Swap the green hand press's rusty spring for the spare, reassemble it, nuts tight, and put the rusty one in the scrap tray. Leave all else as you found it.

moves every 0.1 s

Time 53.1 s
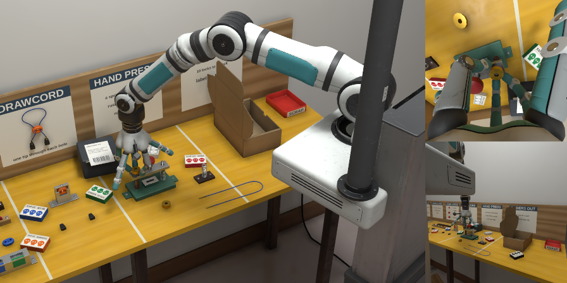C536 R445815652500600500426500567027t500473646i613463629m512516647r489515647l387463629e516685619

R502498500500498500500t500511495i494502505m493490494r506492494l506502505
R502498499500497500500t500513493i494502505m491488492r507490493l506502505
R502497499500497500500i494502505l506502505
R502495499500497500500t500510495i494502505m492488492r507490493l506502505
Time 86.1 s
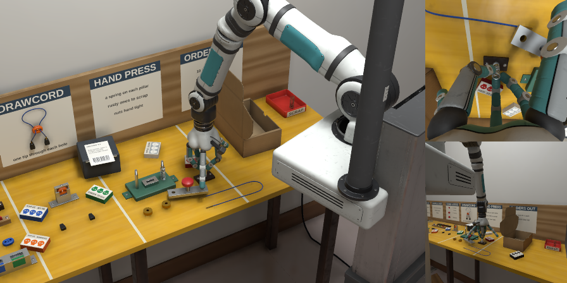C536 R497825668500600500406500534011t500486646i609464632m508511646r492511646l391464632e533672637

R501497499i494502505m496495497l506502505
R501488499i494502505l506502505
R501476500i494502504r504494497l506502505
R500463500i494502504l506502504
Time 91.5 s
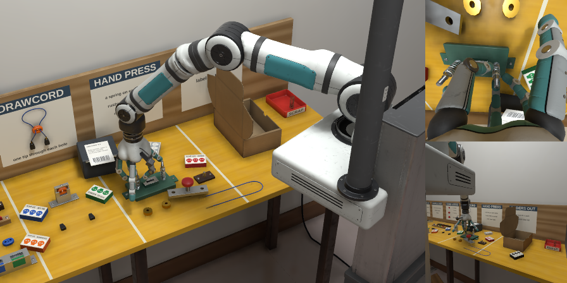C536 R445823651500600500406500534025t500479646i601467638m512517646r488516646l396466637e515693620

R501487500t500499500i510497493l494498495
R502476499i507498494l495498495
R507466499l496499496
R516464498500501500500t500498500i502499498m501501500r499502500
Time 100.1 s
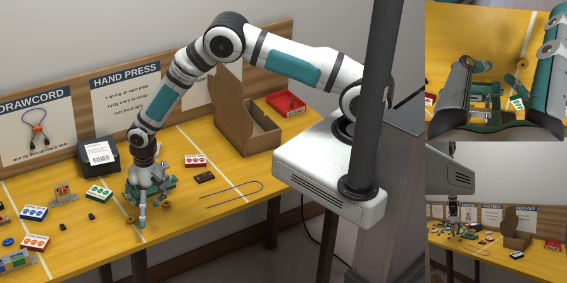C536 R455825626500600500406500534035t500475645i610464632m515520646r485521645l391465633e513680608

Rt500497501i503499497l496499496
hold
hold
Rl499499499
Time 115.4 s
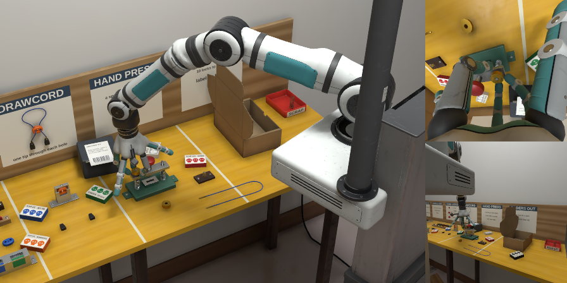C536 R447815649508599506426503567038t500476646i612464630m518522647r486526648l387464629e515686616

R510500520r498493499
R489502516m492495498r500498500
R477501507m492493497
R481499495m497497499
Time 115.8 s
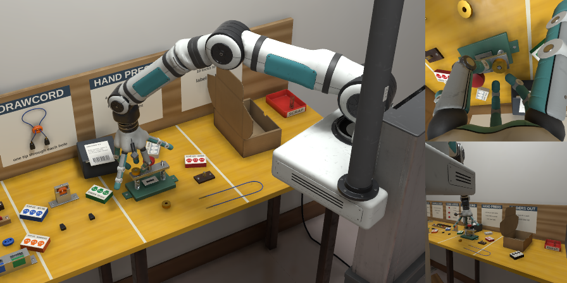C536 R445815656509599505426504567037t500473647i612464630m515521647r485520647l387464629e515693619

R486498488m500499500r500501500
R483499491t500506498m501501500
R488499490t500508497
R505499480t500510497
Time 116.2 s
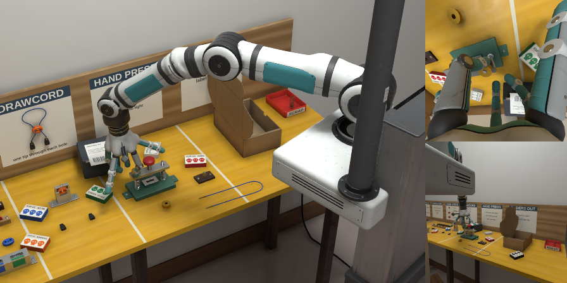C536 R439815651510599505426504567038t500470648i612464630m515521646r485521647l387464629e513698616

R520498480t500508497
R528497498t500501500
R527498517t500498501
R524500523r499494498
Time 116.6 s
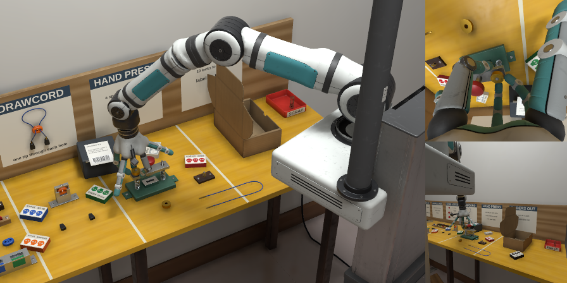C536 R447815649508599506426503567039t500476646i612464630m518522647r485526648l387464629e515686616

R509500520r499494499
R489501516m492495498r500498499
R477500507m493494497r499499500
R481499495m498497499
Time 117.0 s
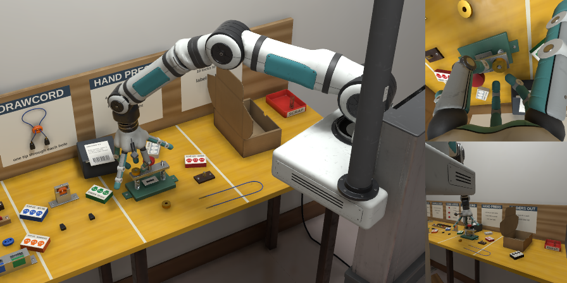C536 R445815656509599505426504567037t500472647i612464630m515521646r485521646l387464629e515693619

R487499488m500499500
R483499491t500506498m501500501
R488499490t500509497
R503499479t500511496
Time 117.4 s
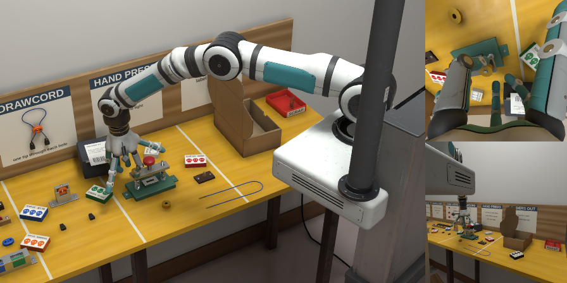C536 R439815651510599505426504567038t500470648i612464630m515521647r485521646l387464629e513697616

R519498479t500509497
R528497498t500501500
R528498517t500498501
R525500524t500497501r497495500
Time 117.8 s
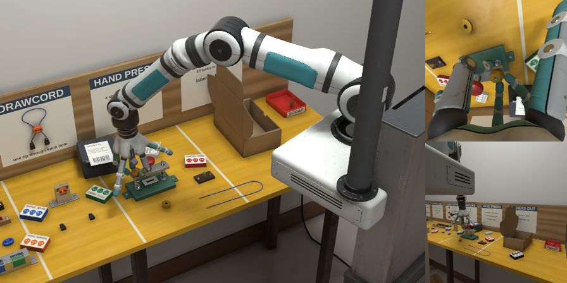C536 R447815649508599506425502567038t500476646i612464630m518521647r487527647l387464629e515686616

R510500521r497493499
R489501517m491495497r499498500
R477501507m491494496
R481500494m497498499
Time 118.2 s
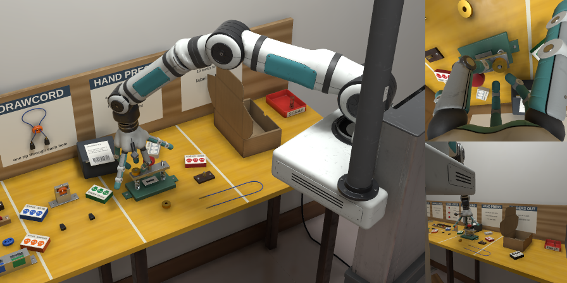C536 R445815656509599505426504567037t500472647i612464630m516521646r484521647l387464629e515693619

R487499488m499500500
R483497491t500506498m501501501
R487497489t500509497
R504498479t500511496
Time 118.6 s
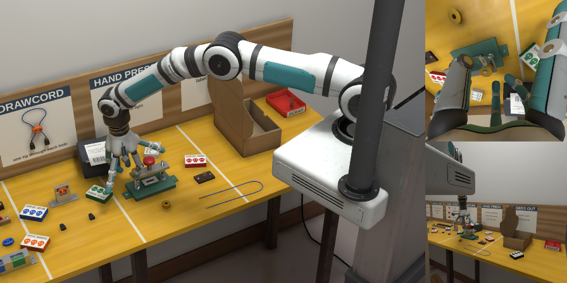C536 R439815651509599505426504567038t500470648i612464630m515521647r484521647l387464629e513697616

R519498480t500508497
R528498499t500501500
R527498517t500498501
R525500524t500497501r497495499
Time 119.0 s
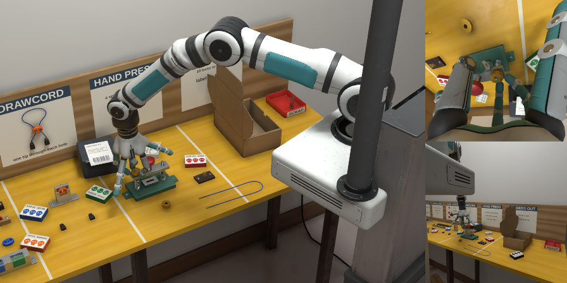C536 R447815649508599506425503567038t500476646i612464630m517521647r487526648l387464629e515686616

R511500516499497499500t500501501i501500499m498499499r498495499
R494501502499490498500t500506501m490498498
R484501492499484498500t500509500m493495497
R489501494499482499500t500504497i501500499m493493496r503495498l501500501
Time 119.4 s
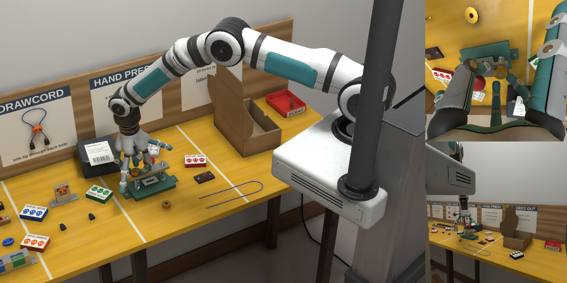C536 R446815651509599505417505556033t500480647i611464631m517522647r485522647l387464629e514690617

R498501499499485500500t500511493i498500501m490487494r509488495l505501505
R501500501499494500500t500518488i496501504m487483491r512483491l506502505
R501499501500501500500t500520488i494502505m489484491r511484491l506502505
R501499500500505500500t500515491i494502505m493490494r507490494l506502505
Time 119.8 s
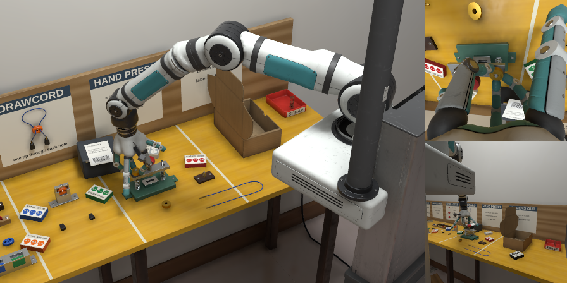C536 R445816651509599505411506546021t500482645i606465635m512516644r490515644l393465634e514691617

R501499500501509501500t500513492i495502504m494492495r505493496l506502505
R501499500501514501500t500515492i495502504m493491495r505492495l506502505
R501498500502517501500t500517490i497501502m491490493r506490494l506502504
R500499500502518501500t500519489m490488492r506487493l505501503
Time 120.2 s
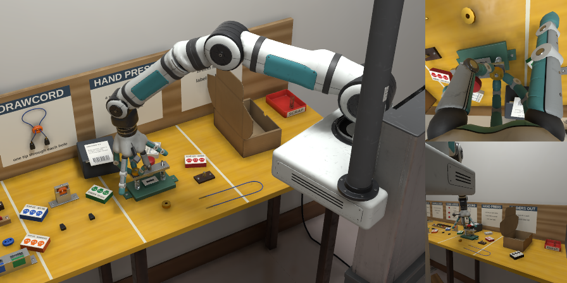C536 R445816651509599505421504561022t500481645i601468640m513515645r491516644l399467639e514691617

R500499500502519501500t500520487m489487491r506486492l503501502
R500499500502519502500l504501502
R500499499502519502500
R500498500501519502500
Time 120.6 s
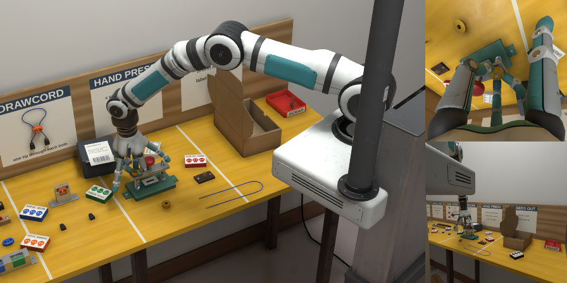C536 R445816651509599506441501580021t500482645i597469642m513515645r492516644l404469642e514691617

R500499500501518501500t500519488r504486492l504501502
R500499500502517501500
R500498500502513501500t500520488r502483492l504501502
Rt501518490i502499498m490492494r503484492l503501501
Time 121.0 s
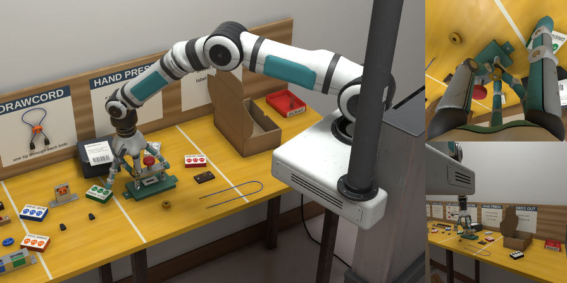C536 R445816651509599506461499592020t500482645i597469642m512512644r492517645l408470644e514691617

Rt501518489m490493493r503483491
Rt501519488i503499498m489492493r503481490l502501501
Rt501519488
R502499501500501500500t500511494i503499498m494495496r503490495
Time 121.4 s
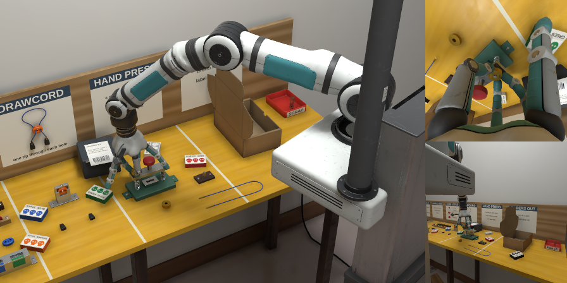C536 R445816651509599506462498592020t500482645i596469642m512513644r491517645l411471645e514691617

R502499501500502500500t500501500i499500500m500499500r500499500l499500500
R502498501500502500500t500499500m501500500r500501500
R502499501500502500500m500501500r499501500
R502499500500502501500t500500499m500501500
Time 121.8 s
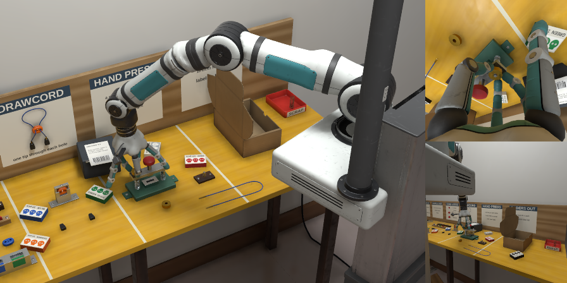C536 R445816651509599505464499593024t500479646i591470645m514513644r492518645l410471645e514691617

R502499500500502501500t500500499m500502500r498501500
R502494500t500496499i508498495m502505500r496503500l496499498
R501485500t500495500m502505500
R501473498t500496500m502503500
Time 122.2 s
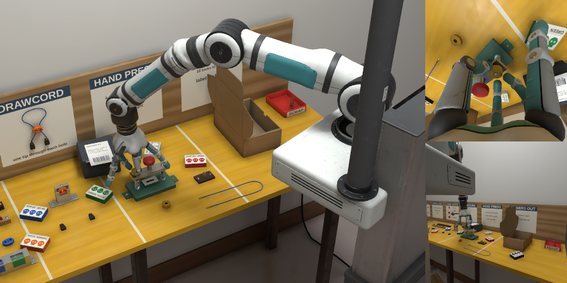C536 R445813651509599505466498594030t500476645i593470644m515517644r489521645l407470644e515688617

R502463493499499501500t500497501i511496493m501503501r497502501l490497494
R505463484499498502500t500498501i515495489m501503501r497501501l489496492
R512475470499498502500i513496490m501503501r497501501l489496492
R521494463498498502500i507498494m501503501l490497492
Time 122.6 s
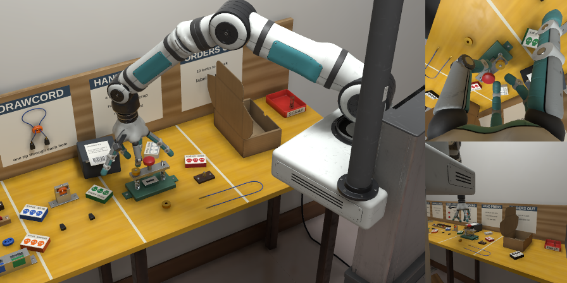C536 R447800644506600504464498593037t500473646i605466636m516520645r485522646l397467637e518673613

R529513467498497502500t500499501i505498495r498501501l491497493
R534526477498497502500i506498495
R536532487498498502500m500501501l496499497
R533532496499498502500
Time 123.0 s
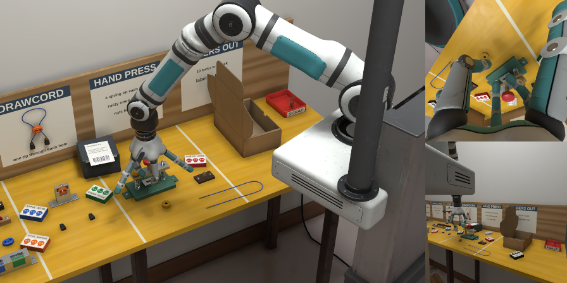C536 R460810633503600502460500592039t500472647i612464630m517522646r484523647l388464630e519668610

R527532501499498502500
R518529502499499502500
R511526502499499501500
R505519501499499501500
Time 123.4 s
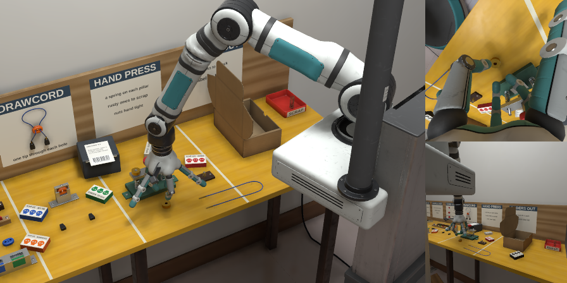C536 R468823634501600500458500591040t500472647i613463629m517523647r484523647l388464630e518673614

hold
R502501500
hold
hold
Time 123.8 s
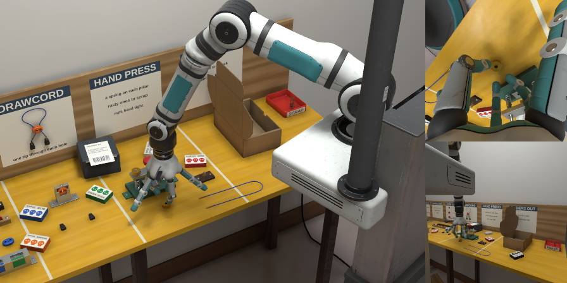C536 R469825634500600500458500591040t500472647i613463629m517523647r484523647l388464630e517675614

R501508500
R501518500t500502500m499498500r501498500
R501520500t500506500m497495500r503495500
R501515500t500509500m495493500r505493500
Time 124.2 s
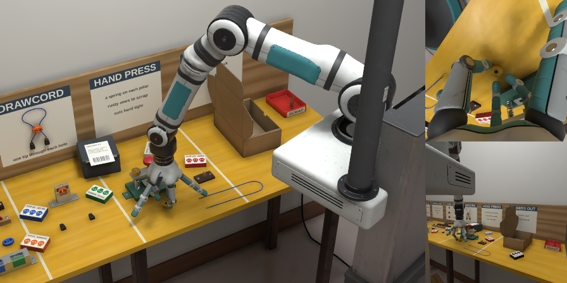C536 R468832634500600500458500591036t500474647i613463629m516521647r485521647l388464630e516680615

R502509500t500506500m497496500r505494500
Rt500506500m496495500r503495500
R501500500t500501499m499499499r501499499
Rt500504498i499500501m497497498r502497498
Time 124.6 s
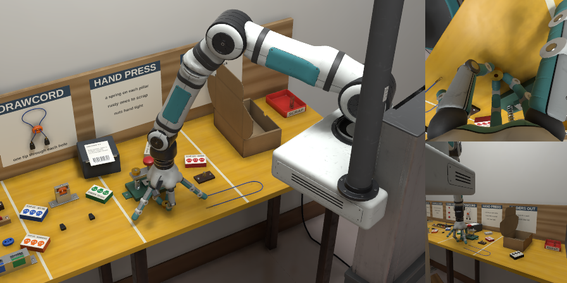C536 R469834634500600500458500591024t500481647i613463629m512516647r488517647l388464630e515682615

Rt500507495i496501504m496495496r504495496l503501503
Rt500507496i494502506l507502506
R502497500i493502506m497496498r504495497l508502507
R502488501500499500500t500506498i493502506l507502506
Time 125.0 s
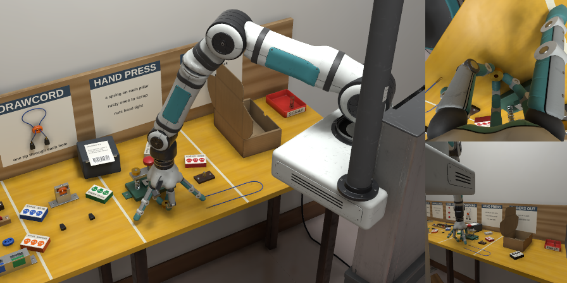C536 R469834634500600500458500591022t500482646i606466636m512516646r488516646l395466636e515682615

R504478503i494502505l505502504
R509470512500497500500
R516466523500495500500
R515465533500495500500t500507496i498501501m496495497r504494497l501500501
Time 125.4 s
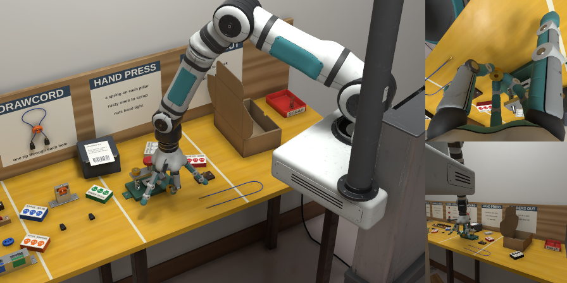C536 R473821641500600500453500588022t500482646i601467639m512516646r489516646l399468639e520672618

R509467539500495500500t500508496m495494497
R498471539500495500500t500509495i498501501m495493496r505493496
R489475536500495500500i496501503
R483482529500496500500i495502503
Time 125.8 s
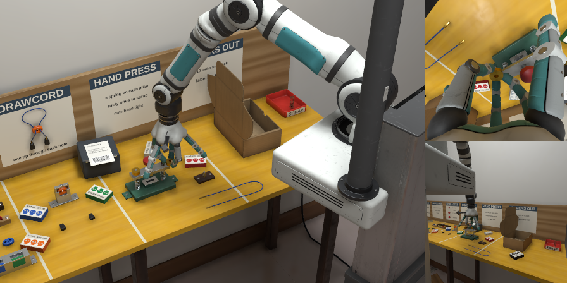C536 R470809657500600500446500584022t500482646i598468641m512516646r489516646l400468640e526667624

R482489523500497500500i496501502l501500500
R486498514501498500500i500500499
R491505507501498500500i499500500m495494496l502501501
R496506502t500505497i496501502m496496497r504495497l504502503
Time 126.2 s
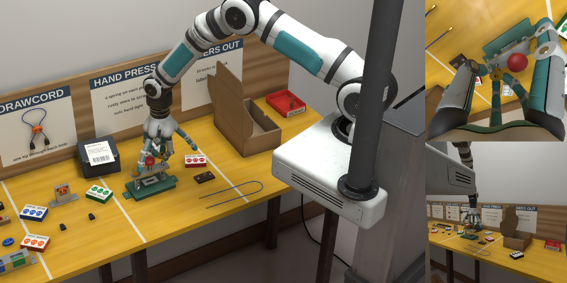C536 R465810662500600500444500583022t500482646i595469642m512516646r489516646l402468641e525672626

Ri495502503l505502503
Rl504501502
R502499500i497501501m496496498l501500500
Rl501500500
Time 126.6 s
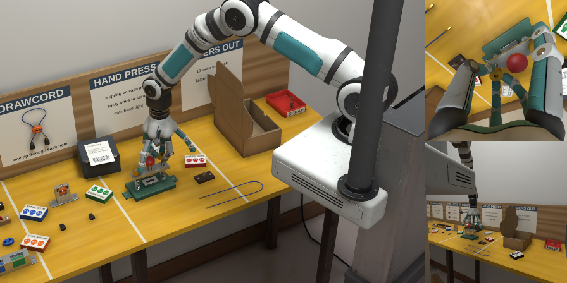C536 R465810662500600500444500583022t500482646i590471645m512516646r489516646l406470643e524672626

Rl503501501
hold
R502500499l504501502
R503501499
R502502499
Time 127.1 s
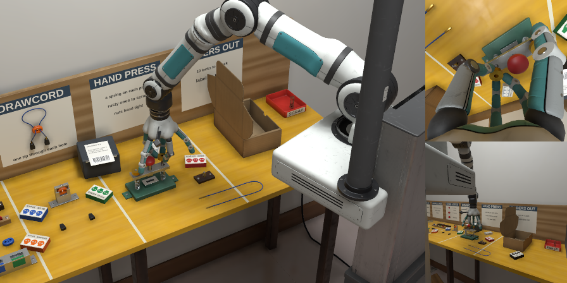C536 R465811662500600500444500583022t500482646i589471645m512516646r489516646l410471645e524673626

R501503500
R501503500
R501503500
R502504500
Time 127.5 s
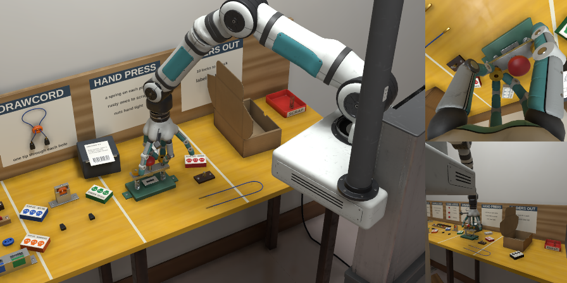C536 R465812662500600500444500583022t500482646i589471645m512516646r489516646l411471645e524674626

R502504500
R502504500
R501503500
R501502500
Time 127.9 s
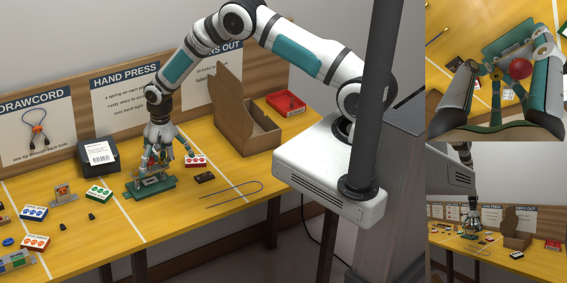C536 R465815662500600500444500583022t500482646i589471645m512516646r489516646l411471645e523676627

hold
R502499500
hold
Rt500504498m497497498r502496498
R502499500500503500500t500501499m499499499r501499499
R502499500500505500500t500499500m500501500r500501500
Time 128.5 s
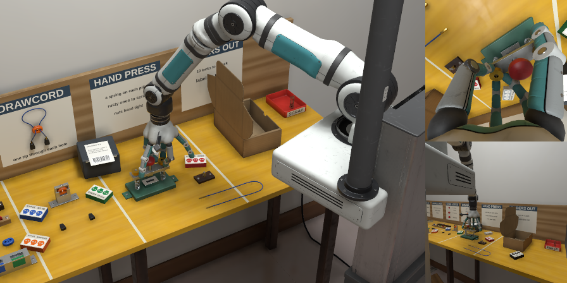C536 R465815662500600500445500584023t500481646i589471645m512516646r489516646l411471645e523676627

R502499500499506500500m500501500
R502499500499508501500t500499500m500501500r499501500
R501500501498510504500t500499500m500501500
R501500501497511506500t500497500m501502500r498502500
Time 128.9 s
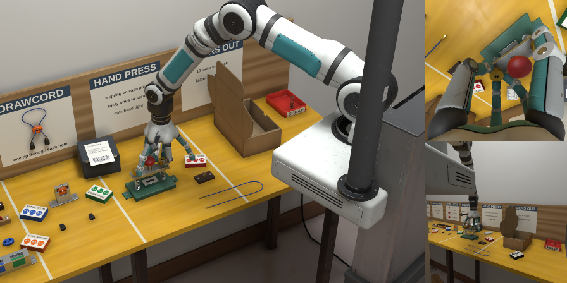C536 R465815662498600499455500590026t500480646i589471645m513517647r488517646l411471645e524676628

R502499501496513505500t500496500m502503500r497503500
R500499499496514504500
R489499492497513502500t500497500i511497494m501502500l489497494
R483499487499510501500i513496492l487496492
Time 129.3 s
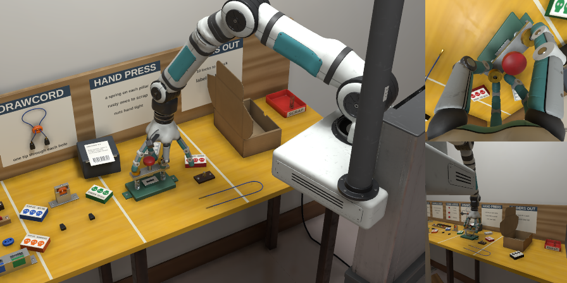C536 R463815661491599494474503596034t500476646i591471644m515520647r485521647l409470645e525675628

R496499490500506500500i513496492l487496492
R516499496i510496493l488496492
R531499503r501492498
R534500510i505498496r501491498
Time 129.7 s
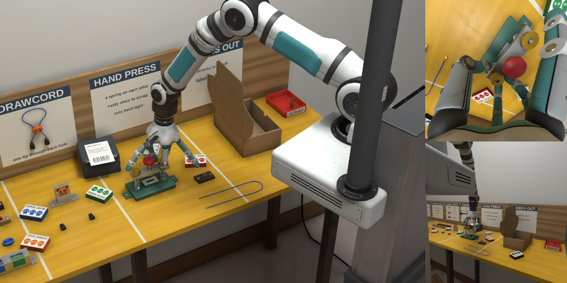C536 R466815660491599495479503598039t500475646i605466635m518521648r485525647l393465634e526673628

R515499522i503499498r500493498
R496501529m492496497r500499500l499500499
R487500516i502500499l498499498
R488499497i502499498l497499497
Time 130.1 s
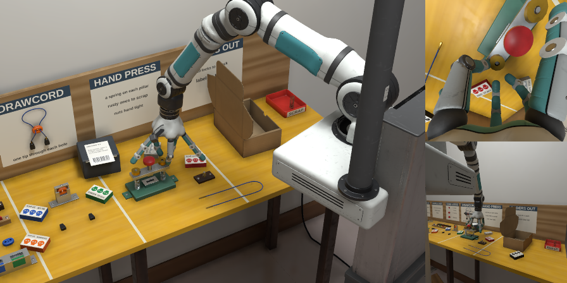C536 R468816668492599494479504598036t500472647i609465633m515521646r485520646l392465634e527676632

R483497493t500502500l498499498
R478498496t500504499
R481499487t500508498i501500499
R491499475t500509497
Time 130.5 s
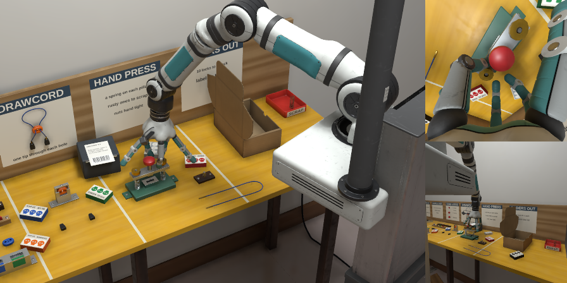C536 R460815664491599495479503598036t500472647i610464631m515521646r485520646l392465634e524678629

R508498479t500503499i501500499r499501500
R521497493t500499500i501500499
R532499504i501500499r498496499
R535500510r498493499
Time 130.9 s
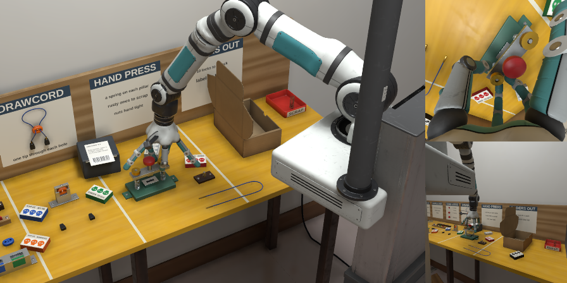C536 R466815660491599495479503598039t500475646i611464630m518522647r486526647l392465634e526673628

R515499521r498494499
R495500528r499498500
R486500516i501500500l496499497
R488499497
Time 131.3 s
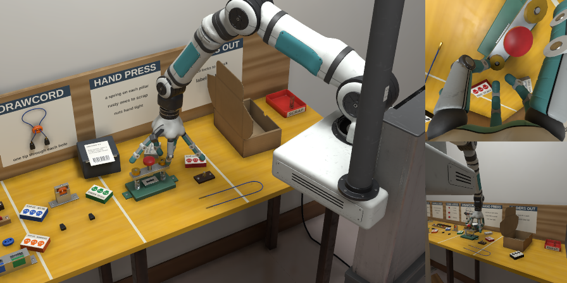C536 R467815668492599494479504598037t500472647i612464630m515521646r484521647l392465634e527676632

R483498494
R479499496t500505499l497499497
R482499487t500508498
R491498475t500509497
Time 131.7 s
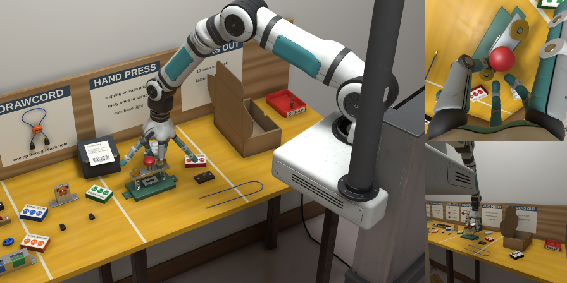C536 R460816664491599495479503598036t500473647i612464630m515521646r484521647l388464630e524678629

R507498479t500503499
R521498493t500499500i500500499
R533499504r499495499
R535499510r496491498
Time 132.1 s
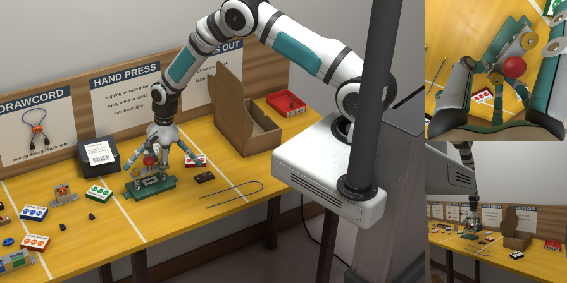C536 R466815660491599495479503598039t500475646i611464630m518522647r486526648l387463629e526673628

R515499522i501499499r498494498
R496501529r499499500
R486500516
R487499497m499499500
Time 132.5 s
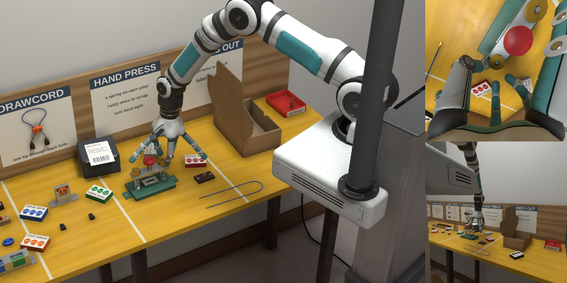C536 R468815668492599494479504598037t500472647i613463629m515521646r484521647l387463629e527676632

R483498493
R479499496t500505499r501500500
R482499487t500508498
R490498475t500509497
